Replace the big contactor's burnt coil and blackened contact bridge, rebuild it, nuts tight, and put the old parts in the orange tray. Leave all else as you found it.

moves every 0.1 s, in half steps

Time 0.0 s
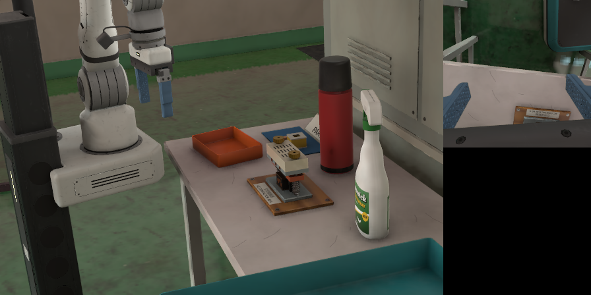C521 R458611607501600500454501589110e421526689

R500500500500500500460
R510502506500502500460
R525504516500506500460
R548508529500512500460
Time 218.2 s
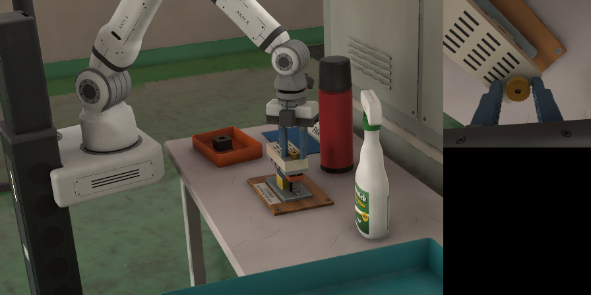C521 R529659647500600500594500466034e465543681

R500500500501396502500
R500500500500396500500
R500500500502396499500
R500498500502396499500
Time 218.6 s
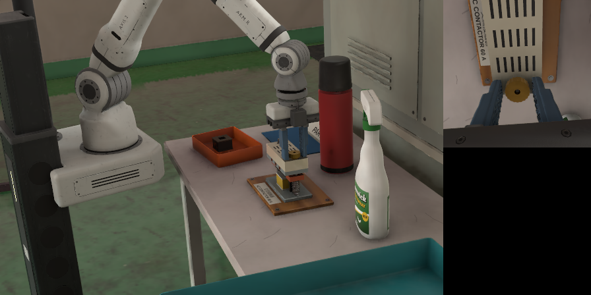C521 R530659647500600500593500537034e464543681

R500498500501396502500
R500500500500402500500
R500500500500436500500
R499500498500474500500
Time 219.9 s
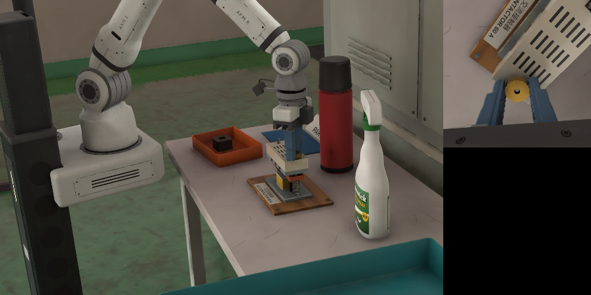C521 R530659647500600500551500586026e465543681

R498500501500544500490
R498500501500584500500
R498500501500606500500
R498500501498606501500
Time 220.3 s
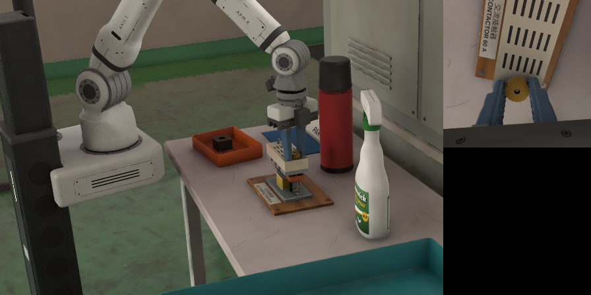C521 R530659647500600500589500546026e465543681

R500500500500500500500
hold
hold
hold
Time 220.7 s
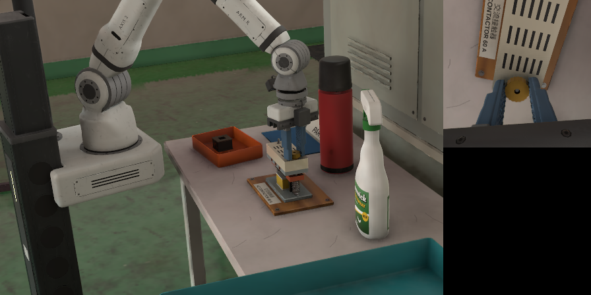C521 R530659647500600500585500553026e465543681

hold
R500500500500502500500
R500500500500518500500
R500500500500536500500
R500500500500546500500
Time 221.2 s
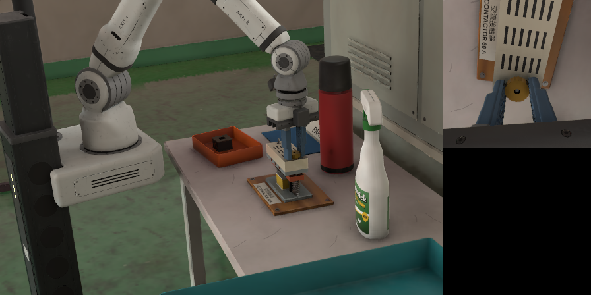C521 R530659647500600500590500544026e465543681

R500500500500546500500
R500500500500532500500
hold
R500500500500508500500
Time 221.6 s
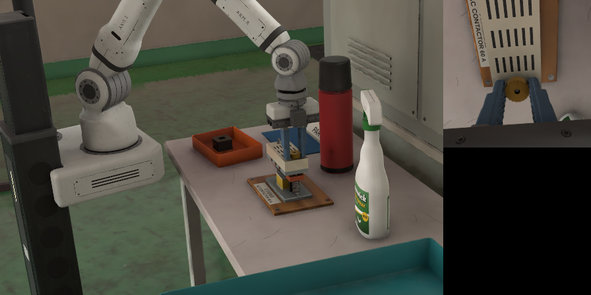C521 R530659647500600500597500526026e465543680

hold
hold
R500500500500504500510
hold
hold
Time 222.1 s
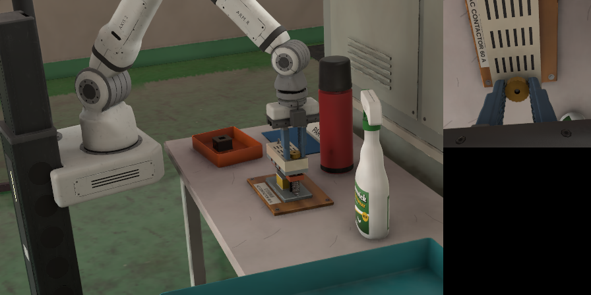C521 R530659647500600500597500525026e465543680

hold
hold
hold
R500480500500500500505
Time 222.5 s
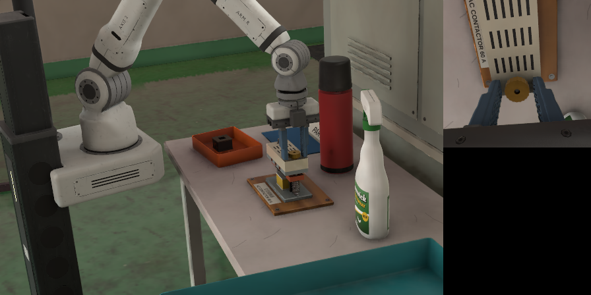C521 R530659647500600500597500523036e465543680

R499460503500498500500
R498434517500484500500
R497422536500468500500
R495416557500456500500
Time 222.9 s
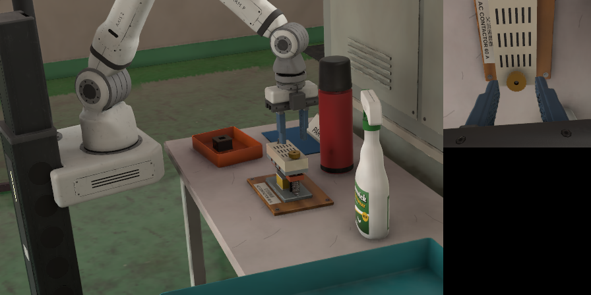C521 R529647650500600500594500534041e459538685

R494418572500450500500
R492426582500450500500
R494434588500450500500
R491448596501450502500
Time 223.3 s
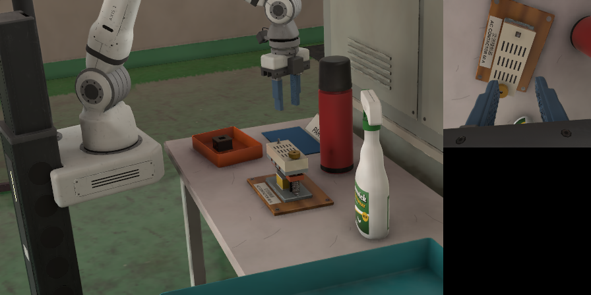C521 R528632666501600500577500564041e449532695

R491462601501450502500
R492492602501450502500
R491520601500450500500
R493554586502450499500
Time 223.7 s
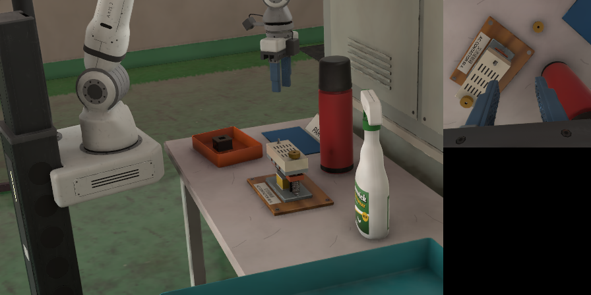C521 R526629687500600499550501587041e444529702

R495576569503450501500
R496596550501450502500
R498604538500450500500
R497608527502450499500
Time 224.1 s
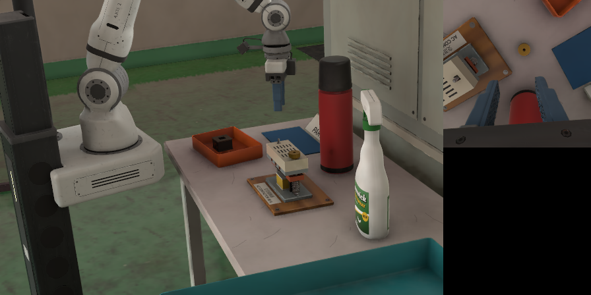C521 R525647698500600499516501599041e452532705

R498606517502450499500
R499606510500452500500
R499600507500454500500
R497578504500464500500
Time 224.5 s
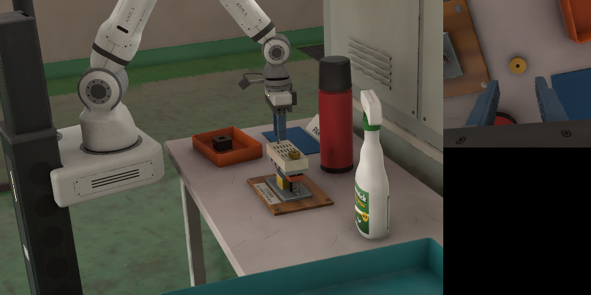C521 R525669701500600500482500598041e465539705

R500552500502474499500
R500526500
R500510500500496500500
hold
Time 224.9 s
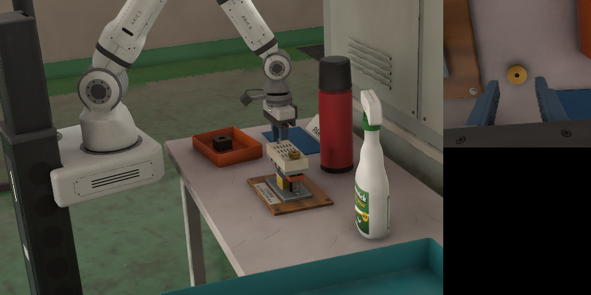C521 R525676701500600500471500596041e471542704

hold
R500512500
R499526498
R499538498
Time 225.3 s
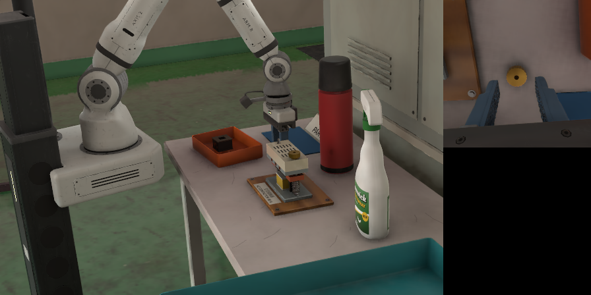C521 R525679701500600500471500596041e472544704

R500540500
R500534500
R500524500
R500512500
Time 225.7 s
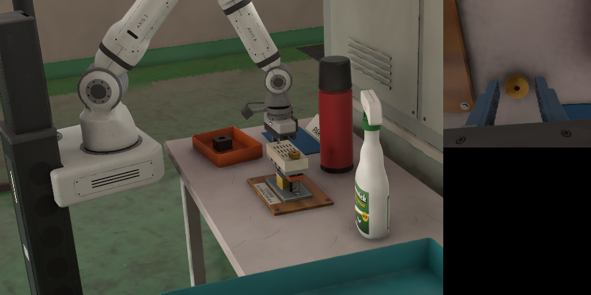C521 R525686701499600500471500596041e477547704

hold
R500500500
hold
R500500500500500500479
hold
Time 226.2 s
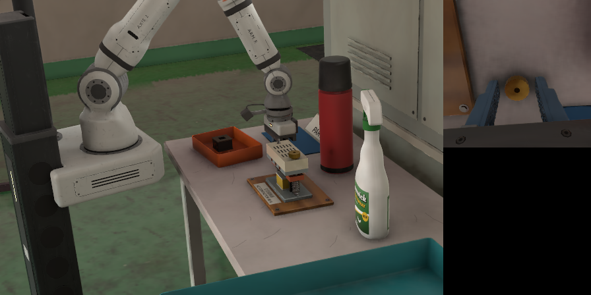C521 R525686701500600500471500596037e478548704

hold
hold
hold
hold
R500500500500500500493
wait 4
R493484499500486500500
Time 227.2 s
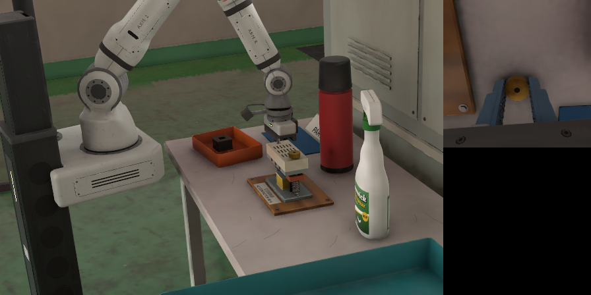C521 R525686701500600500471500596026e478548704

R486468496500468500500
R480448488502440499500
R476438481502418499500
R476432472500404500500
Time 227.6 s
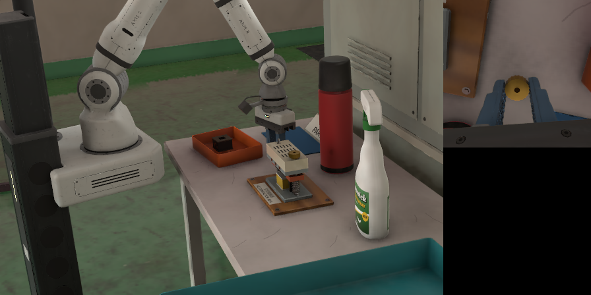C521 R522677699500600500438500578026e469541703

R479432466500400500500
R485434460501398502500
R487436455501398502500
R490438453500398500500
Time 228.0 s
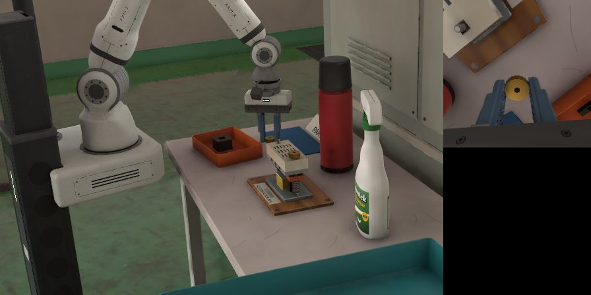C521 R518664691500600501402500519026e458535701

R495440450500398500500
R501444444500398500500
R507450442500400500500
R517468443500402500500
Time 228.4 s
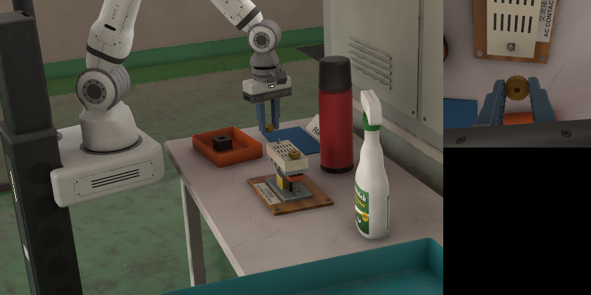C521 R518652680500600501413500450026e450532698

R527490449500408500500
R527512467500432500500
R519520485500458500500
R507514496
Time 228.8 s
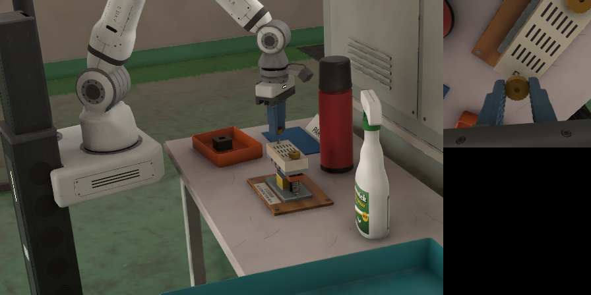C521 R522653673500600500447500415026e455534694

R502506499499494498500
hold
hold
hold
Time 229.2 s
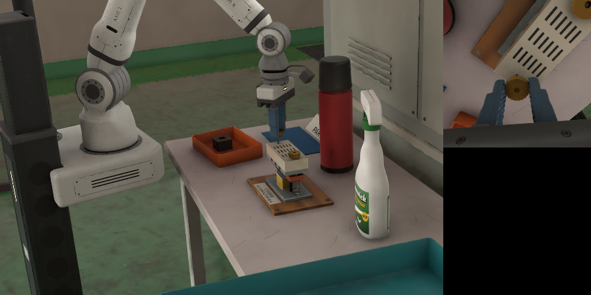C521 R522654673500600500449500414026e455534694

R500502500
R500504500
R500508500
R500510500
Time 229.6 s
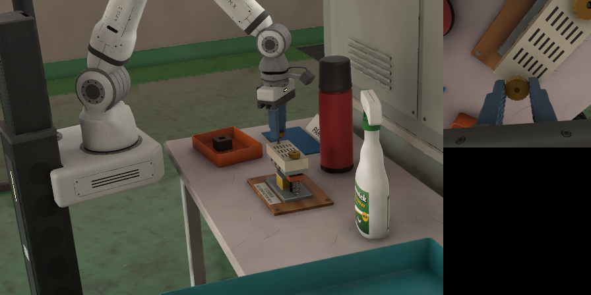C521 R523655673500600500449500414026e456535694

R500510500
R500510500
R500510500
R500510500
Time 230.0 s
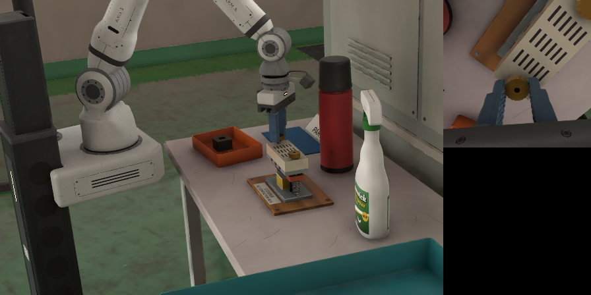C521 R523657673500600500449500414026e457535694

R500506500
hold
hold
R500504500500546500500
R500504500500592500500
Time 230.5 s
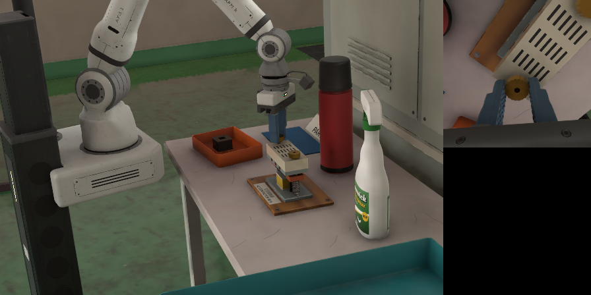C521 R522657673500600500441500419026e457535694

R500504500500618500500
R500504500498620501500
R499504498498620501500
R499504498500620500500
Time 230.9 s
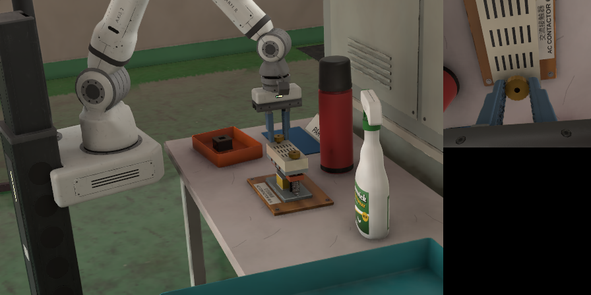C521 R523657673500600500401500488026e457535694

R499504498498622501500
R499504498498622501500
R499504498498620501500
R499504498498620501500
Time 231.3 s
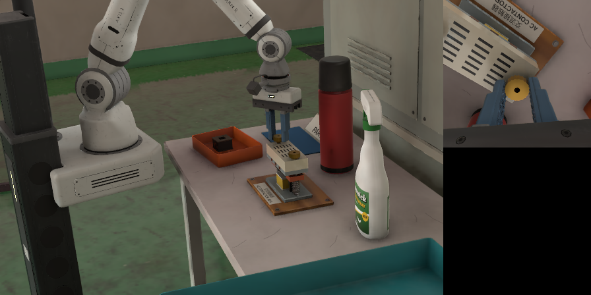C521 R523657673500600500425500566026e457536694

R499504498498622501500
R499504498498622501500
R497504499498622501500
R497504499498620501500
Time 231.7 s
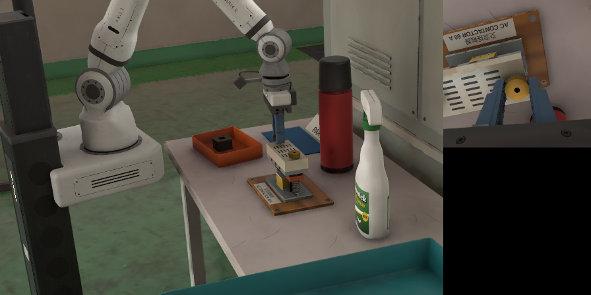C521 R523657673501600500498500600026e457536693

R497504499498620501500
R498504501498620501500
R498504501498622501500
R498504501498622501500
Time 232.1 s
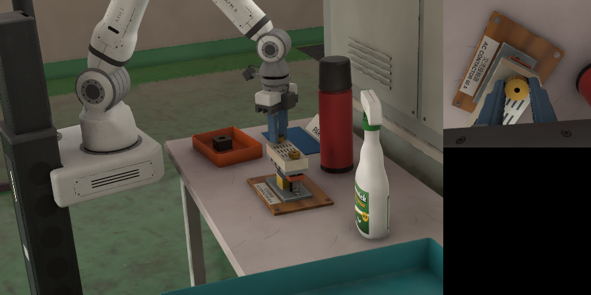C521 R523657673501600500573499568026e457535694

R498504501498620501500
R498504501499620503500
R498504501499622503500
R498504501498622501500
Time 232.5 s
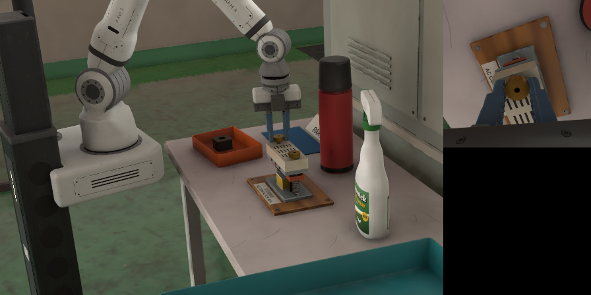C521 R523657673501600500600499492026e457536693

R498504501498620501500
R500504500499620503500
R500504500500620500500
R500504500498622501500
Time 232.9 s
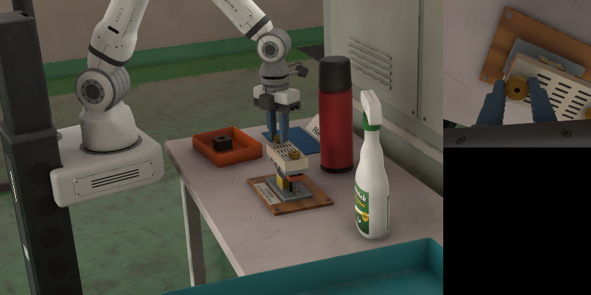C521 R523658673501600500561500421026e457536694

R500504500500622500500
R500504500500614500500
R500504500500574500500
R500504500500532500500
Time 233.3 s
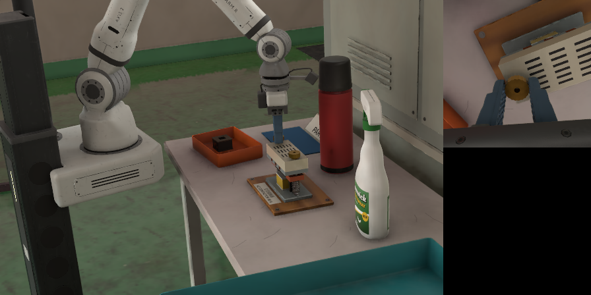C521 R522658673500600500493500400026e457536694

hold
hold
R500500500
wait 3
R500502500500480500510
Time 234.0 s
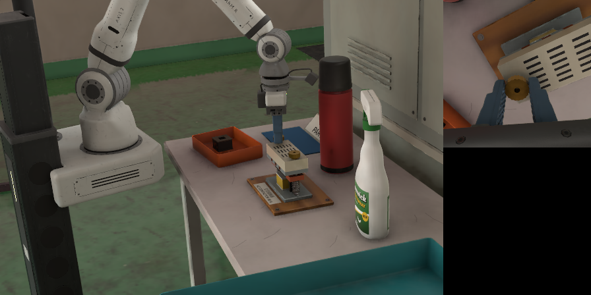C521 R522658673500600500490500400026e457536694

R500504500500456500508
R500504500500424500500
R500502500500398500500
R500500500501384502500
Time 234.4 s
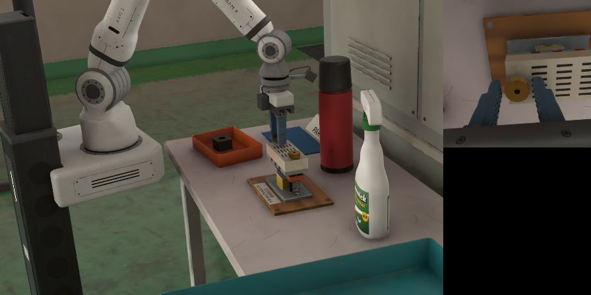C521 R523658673500600500537500407036e458536693

R500500500501382502500
R500500500500380500500
R500498500502380499500
R500498500502380499500
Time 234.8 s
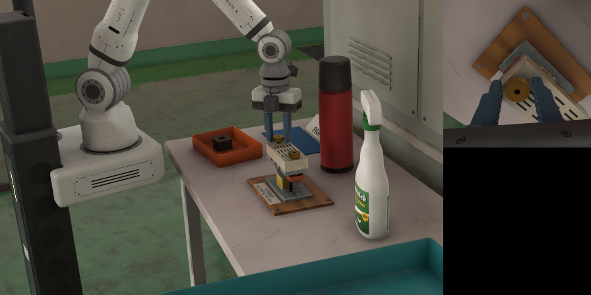C521 R523658673500600500594500465034e458536694

R500500500501380502500
R500500500500380500500
R500500500500382500500
R499500498500382500500
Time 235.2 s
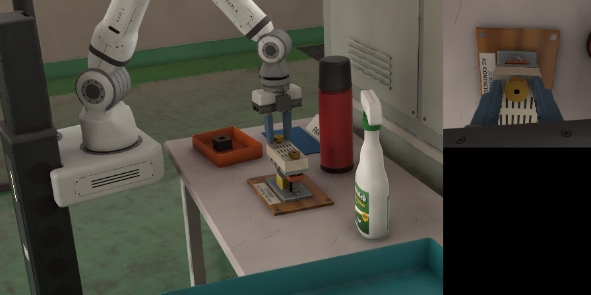C521 R523658673500600500589500546034e458536694

R500500500501380502500
R500500500501380502500
R500500500500380500500
R500498500502380499500
